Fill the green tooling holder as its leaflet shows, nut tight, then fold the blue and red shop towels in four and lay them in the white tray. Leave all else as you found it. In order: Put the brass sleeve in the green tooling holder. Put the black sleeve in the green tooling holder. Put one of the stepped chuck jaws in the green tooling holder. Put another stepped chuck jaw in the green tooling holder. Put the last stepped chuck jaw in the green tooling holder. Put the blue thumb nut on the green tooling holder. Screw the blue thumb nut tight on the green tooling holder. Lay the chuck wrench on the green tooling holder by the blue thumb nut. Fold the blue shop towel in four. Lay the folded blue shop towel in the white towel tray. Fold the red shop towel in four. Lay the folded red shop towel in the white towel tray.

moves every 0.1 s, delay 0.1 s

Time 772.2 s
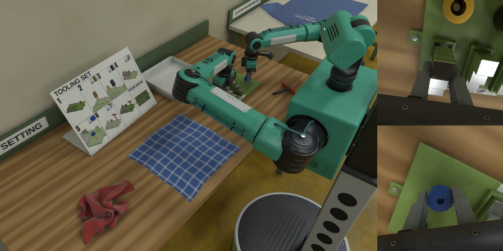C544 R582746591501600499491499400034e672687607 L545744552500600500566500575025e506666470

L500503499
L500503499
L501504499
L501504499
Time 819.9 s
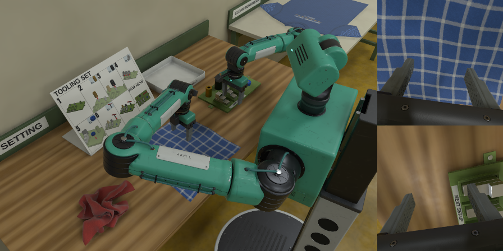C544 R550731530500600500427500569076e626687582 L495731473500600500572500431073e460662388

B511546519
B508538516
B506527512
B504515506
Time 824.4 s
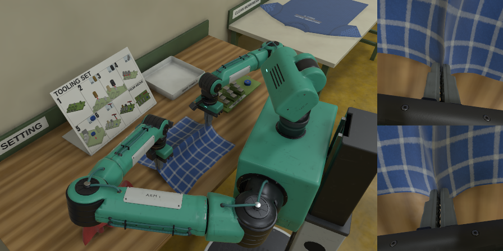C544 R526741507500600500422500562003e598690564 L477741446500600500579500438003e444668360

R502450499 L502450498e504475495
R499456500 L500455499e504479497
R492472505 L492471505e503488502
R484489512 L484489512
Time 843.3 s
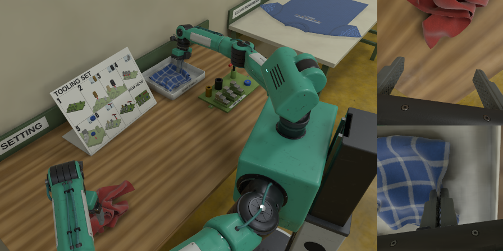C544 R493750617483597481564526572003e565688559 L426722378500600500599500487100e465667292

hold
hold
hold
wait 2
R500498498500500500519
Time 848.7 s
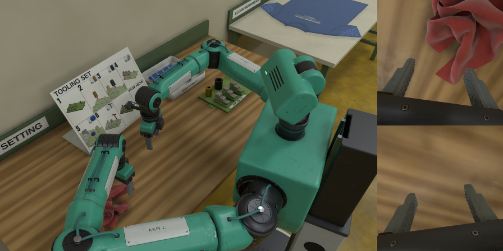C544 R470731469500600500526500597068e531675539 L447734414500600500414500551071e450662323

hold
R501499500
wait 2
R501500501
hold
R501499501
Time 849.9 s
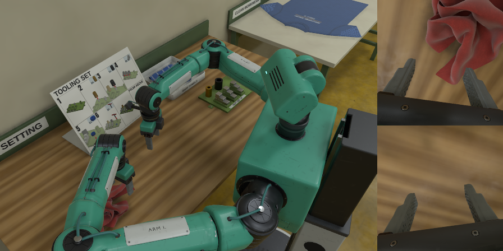C544 R470731469500600500526500597068e531675539 L447736414500600500413500550051e450664322

L498529495500498500500
L499531495
L500530498e497512504
L501524499
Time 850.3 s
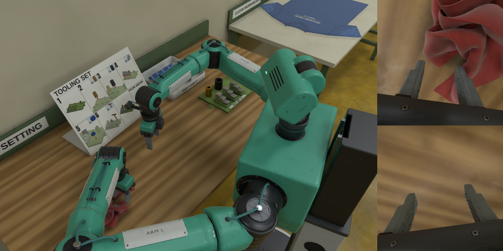C544 R470731469500600500526500597068e531675539 L446749412501600500412501548043e449670322

L501518500
L501511500500500501497
L501505500
L501504500
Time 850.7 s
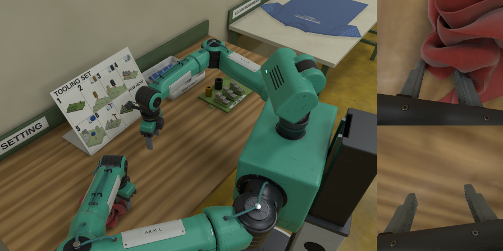C544 R470731469500600500526500597068e531675539 L446755412500600499412500548040e448672323

hold
hold
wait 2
L501504500501500500490
L501503500501499500490
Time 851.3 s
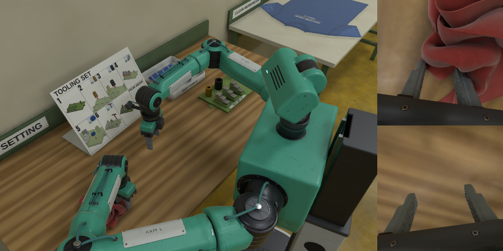C544 R470731469500600500526500597068e531675539 L446755412500600499412501548040e448672323

L501503500501499500490
L501503500501500501490
L501503500500500501490
L501503500500500500490
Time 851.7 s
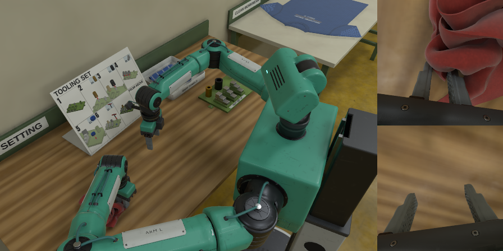C544 R470731469500600500526500597068e531675539 L446755412500600500412500547021e448672323

L501503500500500500490
L501503499500500500493
L501503499500500500494
hold
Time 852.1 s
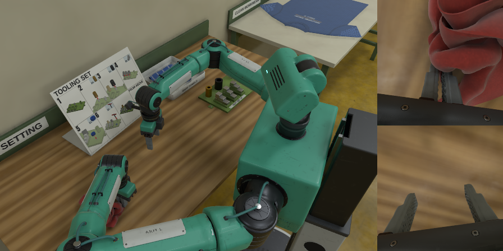C544 R470731469500600500526500597068e531675539 L446755412500600500412500547006e448672323

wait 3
R499500496 L504500497500506500500
R497500492 L508496494500512500500
R495500486 L512490491500520500495
R494500481 L515485489500528500500e505491488
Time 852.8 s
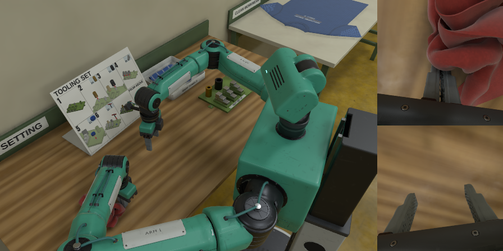C544 R469731468500600500526500597068e530675538 L447755411500600500416500555003e449672322

R493500479500500500500 L516485488500531500500
R492500479 L514487486500531500500
R492500479 L512490485499532500500
R492501479 L511494484499532500500
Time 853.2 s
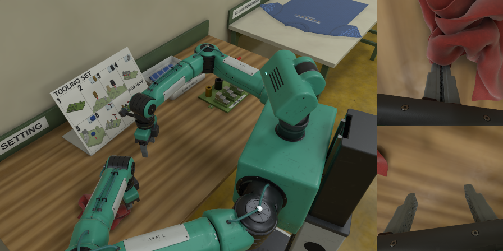C544 R465731458500600500526500596068e522677529 L454748404500600500454499589002e452669314

R492501479e486499482 L510495484499532500500e506498486
R493501479e486498482 L509496483499532500500e507497485
R493500480 L509498483500531500500e508500484
R492500480 L509499483499531500500e508502483
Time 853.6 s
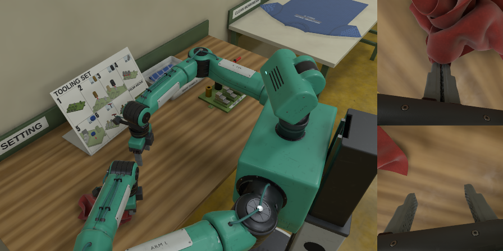C544 R461732448500600500526500596068e516676521 L458747397500600500502500600002e456669306

R492501480 L508498483499531500500e508502486
R492501480 L508498484499530500500e508502486
R492500480 L507498488500523500500e507501489
R493500479 L505499492500515500500
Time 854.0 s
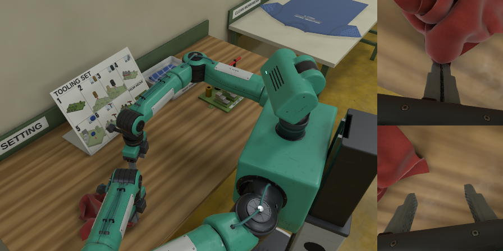C544 R457733440500600500526500597068e512676515 L461746390500600500541500591002e459669300

R493500480 L503499496499508500500
R493501481
R495501486
R497500490 L501499501
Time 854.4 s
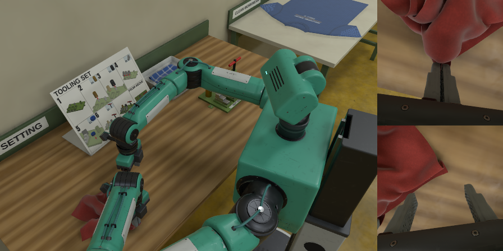C544 R453733431500600500526500596068e507677506 L462746388500600500554500584002e460669298

hold
R501499499
hold
hold
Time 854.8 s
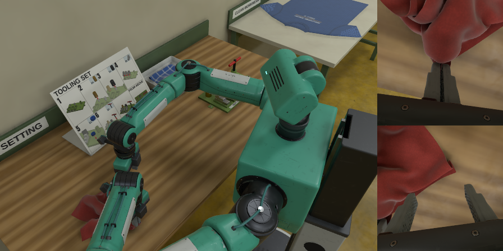C544 R452733429500600500526500596068e506677504 L462746388500600499554500584002e460669298

L502499500501501500528
L503499499
L503499498
L502498499499500501504
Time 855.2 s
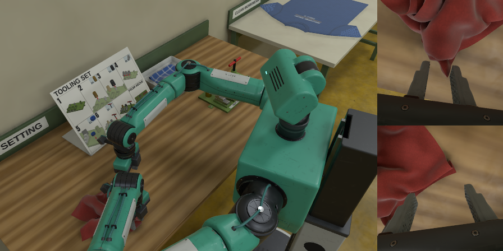C544 R452733428500600500526500597068e506677504 L462746388500600501555499584030e461670297

L498490500499504501500
L493482501500510500510
L486474502500519500500
L479470503500526500505
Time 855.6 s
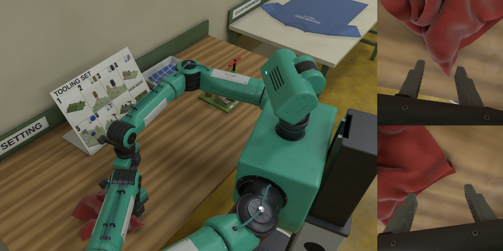C544 R452733429500600500526500597068e506677504 L460741388500600500564500577044e461668297

L474477506500530500500
L471487508499532500503e494494511
L470494509499533500500e492495514
L470498510500533501503e492498514
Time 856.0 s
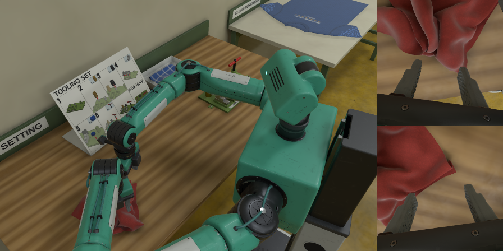C544 R452733429500600500526500597068e506677504 L445733391501600500594499534052e460665300

L471500510500533501500
L471499509500533501504
L470499509500533501500
L470500509499533501503
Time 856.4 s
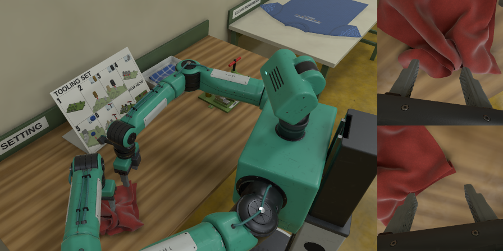C544 R452733429500600500526500597068e506677504 L433733395501600501600500490059e457665304

L470500510499533501500e491500518
L470499510500532501503e492499517
L470499510500533501500e491502520
L471500509500533501504e491502521
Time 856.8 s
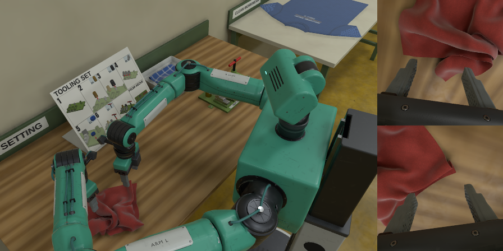C544 R452733429500600500526500597068e506677504 L418733399500600500579500438065e453666314

L471499509500532501500
L473499509500530501500
L479499507500524500500
L486499505500516500500
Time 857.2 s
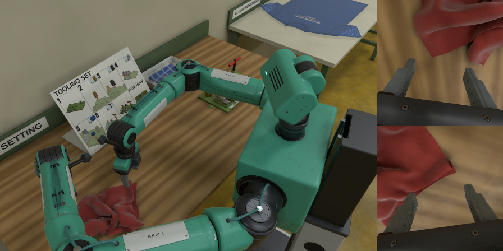C544 R452734429500600500526500597068e506677504 L405734403501600500545500410069e450667321

L494499503500508501500
hold
hold
R502501501500497500500 L502501500500500501497
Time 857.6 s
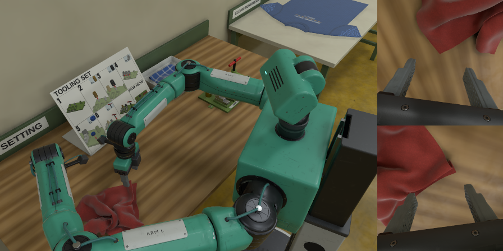C544 R452733428500600500526500597068e506677504 L404734403500600500538500407069e449668322

R501504502500493500490 L502504501
R501507503500488500500 L503507501500500500491
R502509503500484500491 L504509501500500500484
R502510503500482500500 L504511501
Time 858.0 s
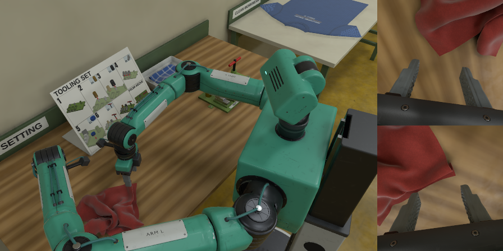C544 R452736429500600500513500599050e506678504 L404737403500600500538500407051e449668322

R502511503500482500493 L504512500500500500493
R502513503500482500500e501505502 L503513500
R501516503500484500497 L503515501500500500497e498504505
R501520503500488500500 L503520501
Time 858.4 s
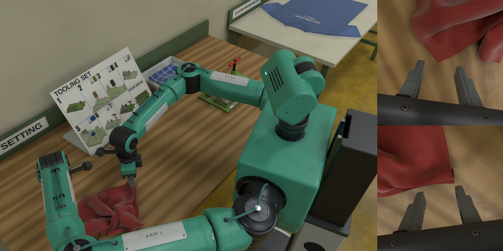C544 R453742430500600501485500599040e507681505 L405743403500600500538500407040e449671322

R502524502499492501500 L503524501
R502524502500496501500 L502525501
R501521501 L501521501
R501514500500500500500 L501513500
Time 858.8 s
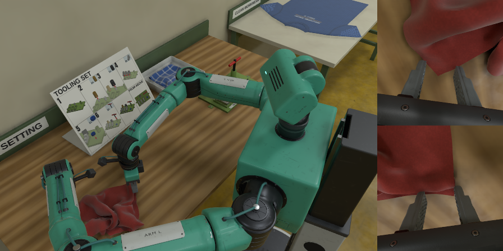C544 R452754431500600500475500597040e507688505 L406755404500600500538500407040e448676324

R502507500 L501506500
hold
hold
R501503501500500499490 L501503500500500500490
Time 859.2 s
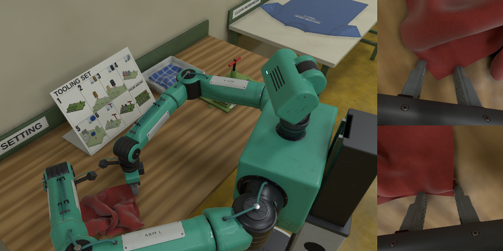C544 R453754431500600500475500597040e507688505 L406755404500600500538500407040e448677324

R501502501500500500490 L501503500500500500490
R501502501501500500490 L501503500500500500490
R501502501501500500490 L501503501500500500490
R501502501501500499490 L501503501500500500490
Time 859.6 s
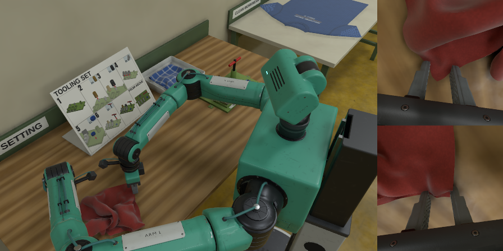C544 R453754431500600500474500597020e507689505 L406755404500600500538500407021e448677324

R500502502501500499490 L502503500500499500490
R500502502501500500491 L502503500500499500490
R501502502500500500495 L502503500500500500494
R501502502500501500495 L501503501500500500495
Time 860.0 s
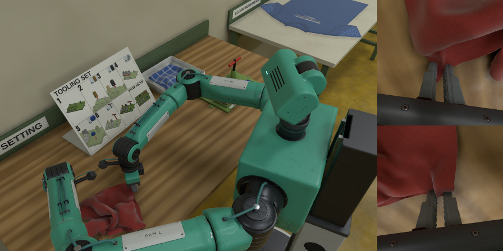C544 R453754431500600500473500596003e507689505 L406755404500600500539500408003e448677324

hold
L502503500
hold
hold
R503498506501497500500 L497498500500502500500
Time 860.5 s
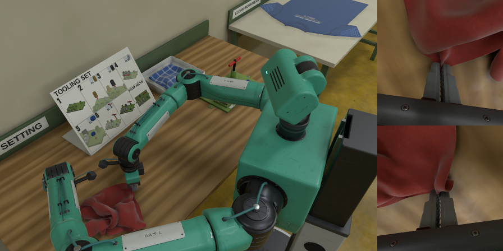C544 R453754431500600499474500597003e507689505 L406755404500600500539500408003e448677324

R506492511501493500500 L491492500500503500500
R509482517500489500500 L486481502500504500500e498491509
R512473521500486500500 L483470502500506500500
R511466522500487500500 L486463504500505501500
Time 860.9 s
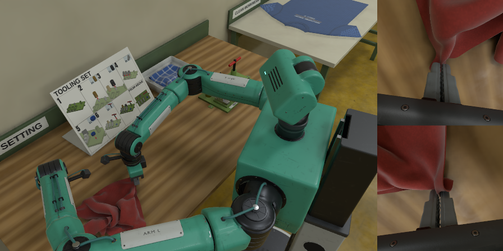C544 R455749436500600500462500592003e509686510 L400750404501600500534500406002e447675325

R508460521500490500500e509478517 L492460507500504501500e499495507
R505456520501492499500e509475514 L498455510500503500500e499484511
R503453520501494499500e509476512 L501452511499502500500e500474514
R503451521500495499500e510476512 L503449512499502501500
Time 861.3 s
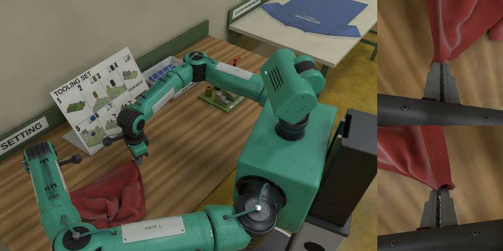C544 R457729446500600500448500585003e515674519 L397729408501600500528500404002e447666330

R503450522500495500500 L505450513500502501500
R503452522501495500500 L505451514500502501500
R502453524501495499500 L505451515499502500500
R502454527501494499500 L506453517499502500500e501481522
